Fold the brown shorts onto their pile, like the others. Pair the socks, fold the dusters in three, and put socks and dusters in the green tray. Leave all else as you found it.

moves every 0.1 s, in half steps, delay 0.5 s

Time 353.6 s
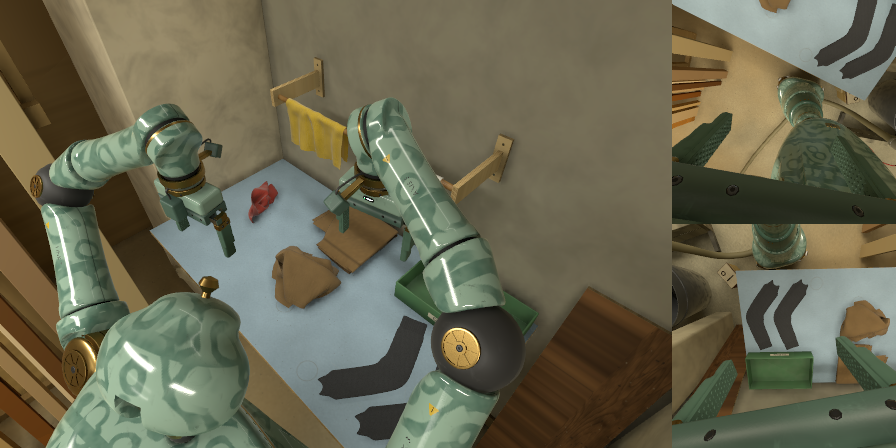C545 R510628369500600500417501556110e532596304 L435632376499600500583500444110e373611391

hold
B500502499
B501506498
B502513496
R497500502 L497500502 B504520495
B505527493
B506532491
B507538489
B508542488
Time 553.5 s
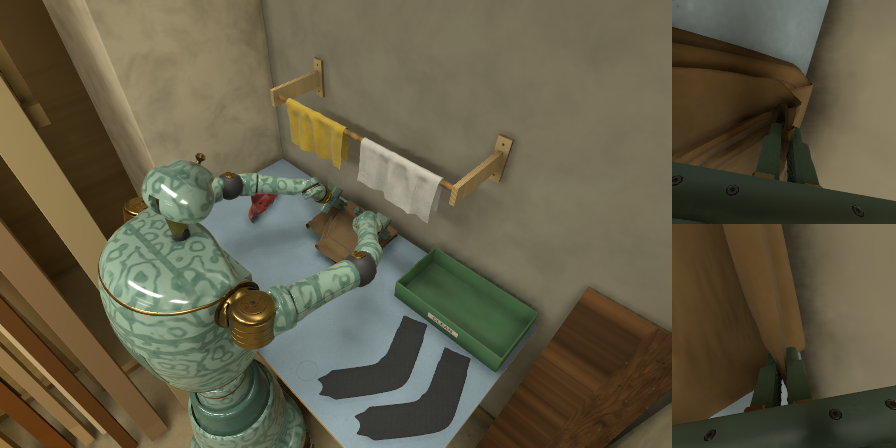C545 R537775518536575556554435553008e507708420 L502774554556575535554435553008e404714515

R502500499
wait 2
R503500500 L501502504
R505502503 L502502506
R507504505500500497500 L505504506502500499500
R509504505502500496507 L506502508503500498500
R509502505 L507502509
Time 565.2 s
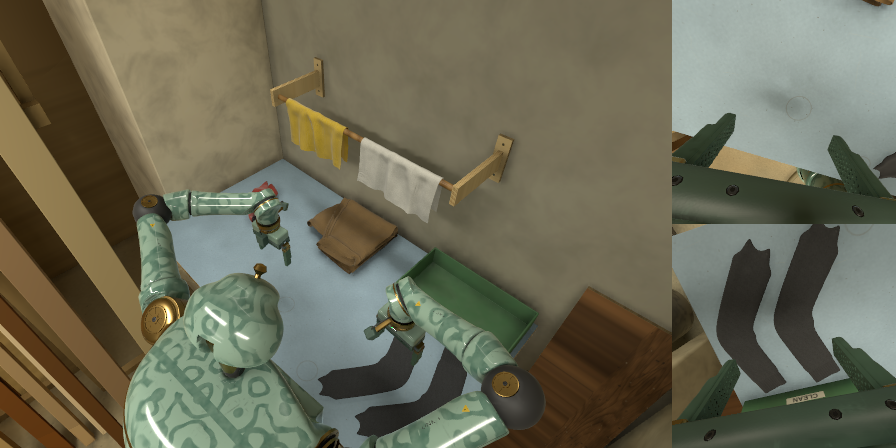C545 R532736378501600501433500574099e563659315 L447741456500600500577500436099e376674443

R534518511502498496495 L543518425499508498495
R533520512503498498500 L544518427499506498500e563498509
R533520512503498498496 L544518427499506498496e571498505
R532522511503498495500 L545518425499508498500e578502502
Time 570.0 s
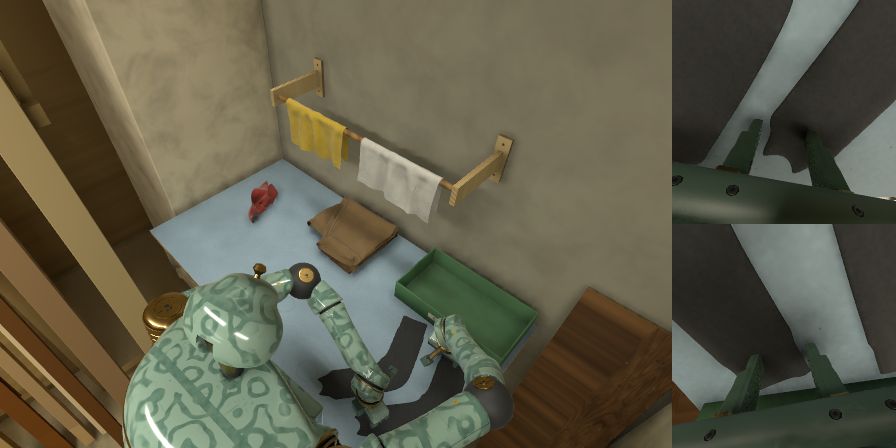C545 R574788396514598515427500568047e565695327 L513788355500600500549500413047e472702406

R505504493500500500494 L502504496501500502494
R505504493 L502504493
R505504493500500500495 L502504493503500500495
R505504493 L502504493
R506504495501500502495 L502504496501500502495
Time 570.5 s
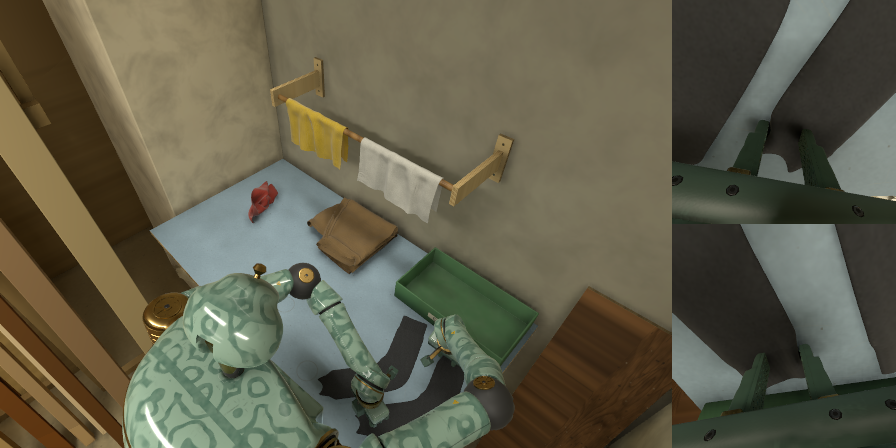C545 R574788396514598515427500568035e565695327 L513788354501600499549499413035e472702406

R506504495 L503504495
R506504495500500500494 L503504495500500500495
R505504493 L503504495
R505504493500500500496 L503504495500502500496
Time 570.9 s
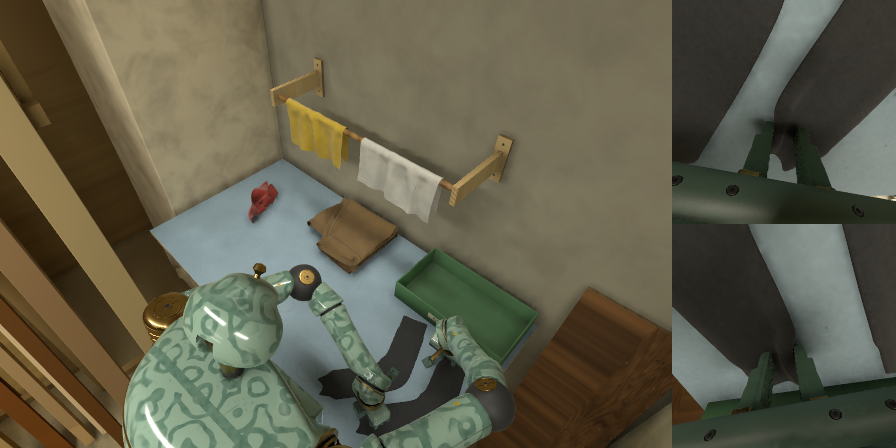C545 R575788395515598515426501568024e566695326 L514788353500600500549500413023e473702405

R505504493 L502504493
R505504493 L502504493
hold
R503504498
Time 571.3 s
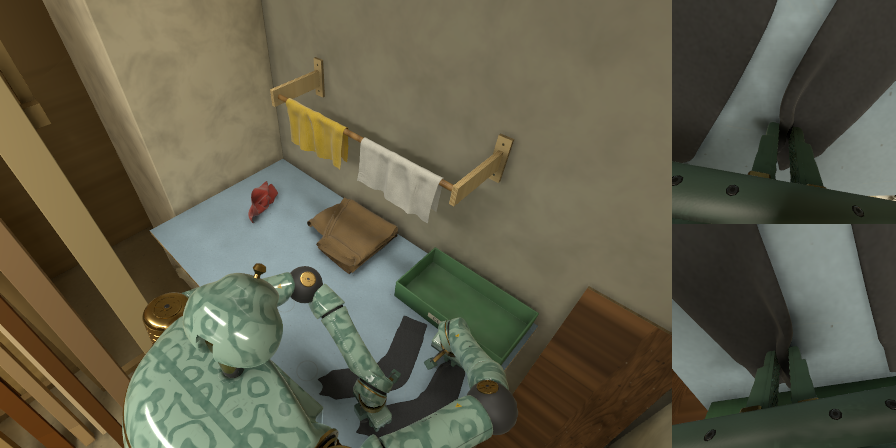C545 R576788394514598515426500568012e566695325 L514788352500600500549500413013e473703403

hold
hold
R502504499500500500495 L500504500500500500495
hold
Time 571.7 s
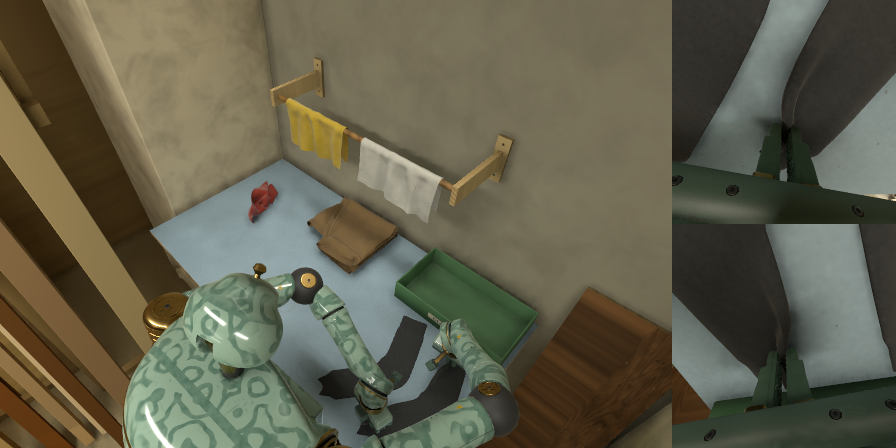C545 R577788393514598516426500568007e566695324 L515788351500600500549500413008e474703403

hold
hold
hold
hold
R500488500 L501490502e498500504
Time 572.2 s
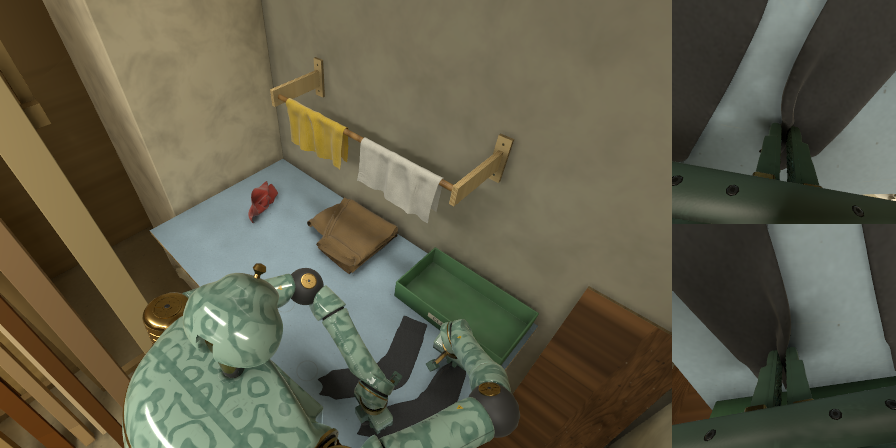C545 R577788393514598516426500568006e566695324 L515788350500600500549500413003e474703402

R500470500 L500470503
R498448504 L498450504
R497436505 L495436504
R495430507 L495430504
R495430507 L497430505
R492432506 L495430507
